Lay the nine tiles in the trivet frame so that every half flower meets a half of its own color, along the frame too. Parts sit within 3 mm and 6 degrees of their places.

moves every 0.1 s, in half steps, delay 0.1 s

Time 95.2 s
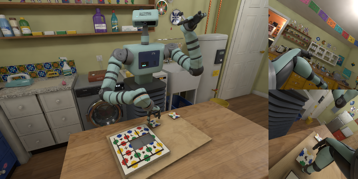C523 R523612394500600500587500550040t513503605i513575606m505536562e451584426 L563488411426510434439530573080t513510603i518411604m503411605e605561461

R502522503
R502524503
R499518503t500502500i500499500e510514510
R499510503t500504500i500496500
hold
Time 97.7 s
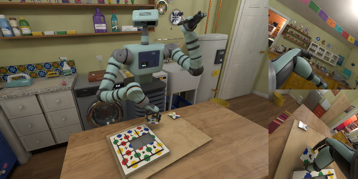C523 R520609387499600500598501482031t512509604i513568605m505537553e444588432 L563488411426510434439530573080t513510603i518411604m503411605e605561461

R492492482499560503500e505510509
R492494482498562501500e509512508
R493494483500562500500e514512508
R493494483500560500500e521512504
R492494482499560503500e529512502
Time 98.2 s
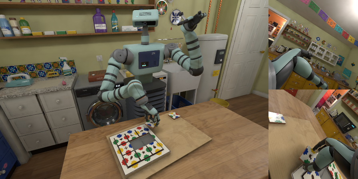C523 R517608381499600502572502431031t512509604i513568605m505537553e445591435 L563488411426510434439530573080t513510603i518411604m503411605e605561461

R492496482499560503500
R492496482501562502500
R493498483501560502500
R493498483499560503500
R493498483499560503500
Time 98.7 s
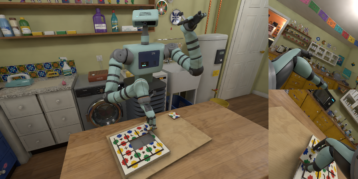C523 R515607375500600503523503403031t512509604i513568605m505537553e455594436 L563488411426510434439530573080t513510603i518411604m503411605e605561461

R493498483501560502500
R495498482501560502500
R492498482501560502500
R493500483501562502500
R493502483499562503500t502515498m500500499
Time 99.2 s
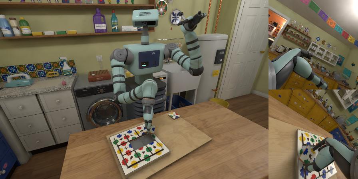C523 R512608370502600504466505406031t512509604i513568605m505537553e473597437 L563488411426510434439530573080t513510603i518411604m503411605e605561461

R493502483499560503500e562482492
R493502483501558502500e558476488
R494502485500552500500e551474489
R496502489500544500500e541474488
R496504493500534500500
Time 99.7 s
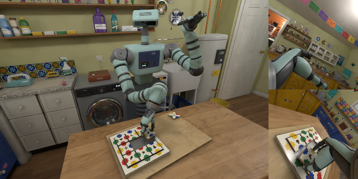C523 R510609364504600503421505439031t513509604i513568605m505537552e489592436 L563488411426510434439530573080t513510603i518411604m503411605e605561461

R497506495500524500500
hold
hold
hold
R499506503
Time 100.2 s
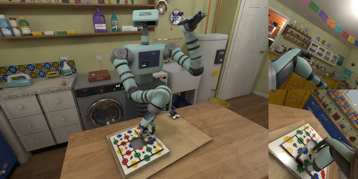C523 R510611362505600502411505455031t513509604i513568605m505537552e494589435 L563488411426510434439530573080t513510603i518411604m503411605e605561461

R499514503500498500500
R499514503
R499512503
R499508503t500514498
R499504503
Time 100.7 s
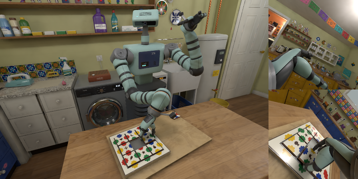C523 R510614363505600502411505454031t513509604i513568605m505537552e492590435 L563488411426510434439530573080t513510603i518411604m503411605e605561461

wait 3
Rt500511499i501489499
R501496502t500504500i500496500
Rt500499500i500501500
R499496503t500499500i500501500
Rt500498500i500502500
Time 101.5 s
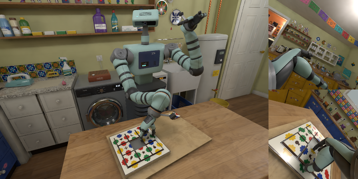C523 R510615363505600502411505454034t513507604i513570605m505537552e492590435 L563488411426510434439530573080t513510603i518411604m503411605e605561461

Rt500498500i500502500
Rt500495500i500505500m500500502
Rt500496500m500500505
Rt500498500
R498494501m500500505
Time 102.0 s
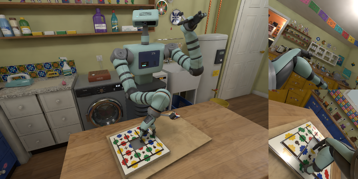C523 R510615363505600502411505454040t513503604i513575605m505537555e492590435 L563488411426510434439530573080t513510603i518411604m503411605e605561461

R498482501m500500505
R502470503500498500500
R514464517496486498500m500499503
R525466532494474497500
R537474545491462496500
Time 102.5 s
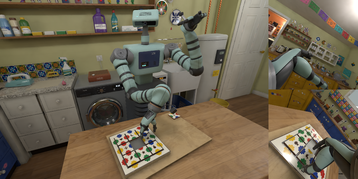C523 R512609365506600501415505448040t513503604i513575605m505537562e494591436 L563488411426510434439530573080t513510603i518411604m503411605e605561461

R547482554489452493500e467534530
R550488559490448490500
R550494559490446490500
R551496556491446489500
R551498556493446488500e446516506
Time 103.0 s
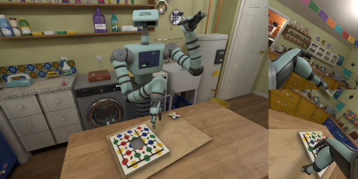C523 R525606379514599494448503415040t513503604i513575605m506536562e485599445 L563488411426510434439530573080t513510603i518411604m503411605e605561461

R551500556494446485500e428504486
R549502557497444486500e429498481
R549504557498444485500e440496484
R551506556500446484500e448494486
R550508555502446483500
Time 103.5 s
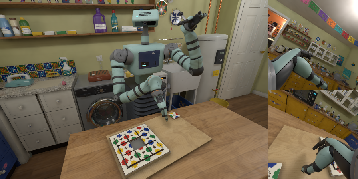C523 R540607395528596500497501400040t513503604i513575605m506536562e469601444 L563488411426510434439530573080t513510603i518411604m503411605e605561461

R549510553503448485500
R543512547503452485500
R536514539504460486500
R526516529504472491500
R517518518503482494500
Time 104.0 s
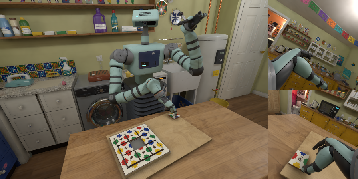C523 R552610408536592515539500408040t513503604i513575605m506536562e461600442 L563488411426510434439530573080t513510603i518411604m503411605e605561461

R508510509502490496500
hold
hold
hold
R500512500
R500524500
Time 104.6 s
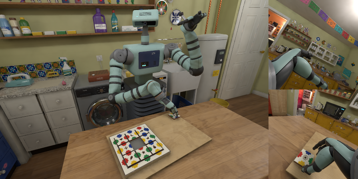C523 R553612409537591519545501411040t513503604i513575605m506536562e460599442 L563488411426510434439530573080t513510603i518411604m503411605e605561461

R499522503
R499518503t500503500i500497500
R499510503t500505500i500495500
R501502502t500505500i500495500
Rt500505500i500495500
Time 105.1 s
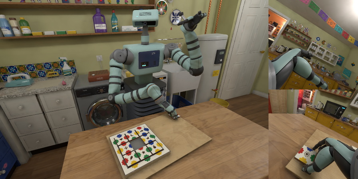C523 R553618409537591519545501411037t513505604i513573605m506536562e458600444 L563488411426510434439530573080t513510603i518411604m503411605e605561461

Rt500504500i500495500
Rt500501500i500498500
Rt500506500i501493500m500500499
Rt500512499i501488499m500500497
R499498503t501514499i501486499
Rt501516498i501485498m500500497
Rm500500497
R498490501
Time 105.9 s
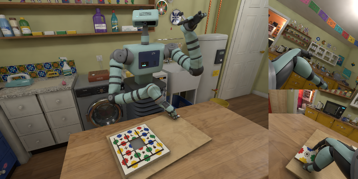C523 R553618409537591519545501411031t513509604i513569605m506536559e459601444 L563488411426510434439530573080t513510603i518411604m503411605e605561461

R498474501m500500497
R493460495498506501500
R479452484497516502500
R462454469498530504500t501514499m500500498
R443462457499544505500
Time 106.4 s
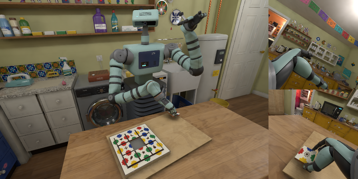C523 R551611407537591516539500408031t513509604i512569605m506536555e459600442 L563488411426510434439530573080t513510603i518411604m503411605e605561461

R433472446498552508500
R431480443499556510500e512504505
R431484443499556510500t501515498m500501499e518504503
R432488442499556510500e525504504
R432492442501556511500e532504503
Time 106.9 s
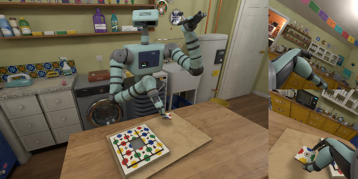C523 R534605392535594498494500400031t513509604i512568605m506537554e461601444 L563488411426510434439530573080t513510603i518411604m503411605e605561461

R432494442501556511500e534500499
R431496443501558511500e536498495
R431498443503558510500e538494490
R431502440504556507500e536488482
R431504440504556507500e533482477
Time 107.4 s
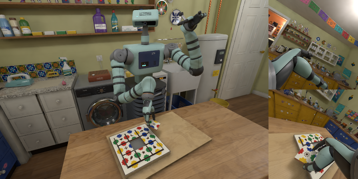C523 R514604375522596486444501417031t513509604i512568605m506537553e470601444 L563488411426510434439530573080t513510603i518411604m503411605e605561461

R437506446504552507500e530478471
R445508453504546507500e523478471
R456510463503536505500
R469512474502526503500
R481510488499516503500
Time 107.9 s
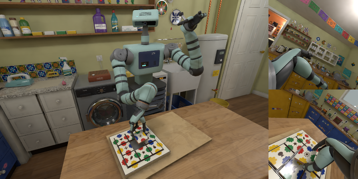C523 R498607361510598484414501449031t513509604i512568605m506537553e477596437 L563488411426510434439530573080t513510603i518411604m503411605e605561461

R492504498
R498498501
hold
hold
R499504503496500498500
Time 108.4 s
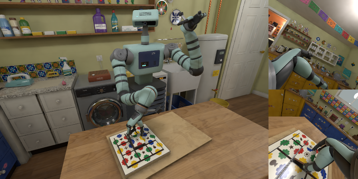C523 R496609358508598483410500456031t513509604i512568605m506537553e477595436 L563488411426510434439530573080t513510603i518411604m503411605e605561461

R500512504494500497500
R500514504
R501514502
R501508502
R499502503
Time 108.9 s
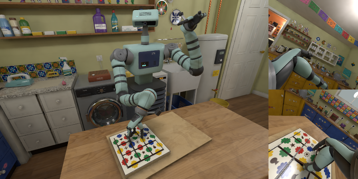C523 R496613359509598480410500455031t513509604i512568605m506537553e475596437 L563488411426510434439530573080t513510603i518411604m503411605e605561461

hold
hold
hold
Rt500507500i501493500
R501494502t499500500i500499500
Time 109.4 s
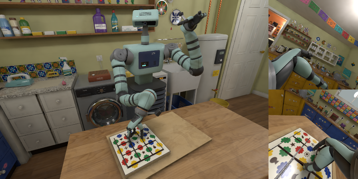C523 R496613359509598480410500456031t513509604i512568605m506537553e475597437 L563488411426510434439530573080t513510603i518411604m503411605e605561461

Rt500499500i500501500
Rt500499500i500502500
Rt500498500i500502500
Rt500497500i500502500
Rt500496500i500504500m500499503
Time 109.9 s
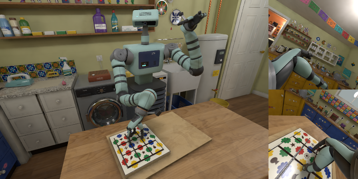C523 R496613359509598480410500456035t513507604i512571605m506537553e475596437 L563488411426510434439530573080t513510603i518411604m503411605e605561461

Rm500500505
R499494503m500500505
R499482503m500500505
R499466503t500497500i500503500m500500505
R499448505t500492500i500509500e513490490
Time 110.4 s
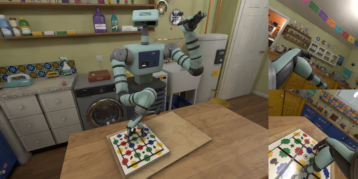C523 R496611359510598480410500456040t513503604i512575605m506537559e476596437 L563488411426510434439530573080t513510603i518411604m503411605e605561461

R498436513t500492500i500509500
R495422528
R491414544500500500500
R489414557
R487420565
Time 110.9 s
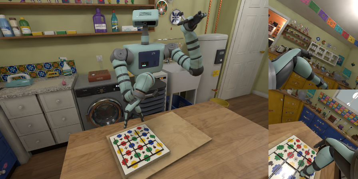C523 R494591366511597480411500455054t513495604i512584605m506537562e484595438 L563488411426510434439530573080t513510603i518411604m503411605e605561461

R486432561
R489444553
R490460543
R492472530
R496484516
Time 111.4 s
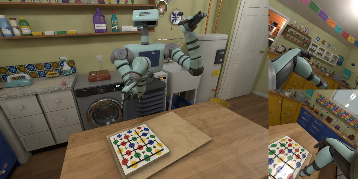C523 R491576379511597479411500455054t513494604i512584605m506537562e499593443 L563488411426510434439530573080t513510603i518411604m503411605e605561461

hold
hold
hold
hold
hold
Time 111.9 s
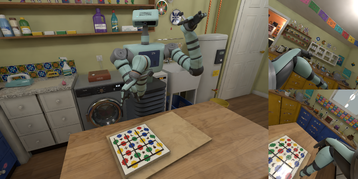C523 R491575380510597480411500455054t513494604i512584605m506537562e501592444 L563488411426510434439530573080t513510603i518411604m503411605e605561461

hold
hold
hold
hold
hold
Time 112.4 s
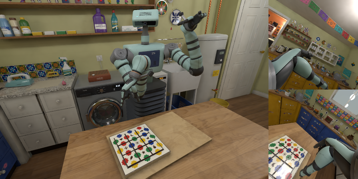C523 R491575380510597480411500455054t513494604i512584605m506537562e501592444 L563488411426510434439530573080t513510603i518411604m503411605e605561461

R499496503
done
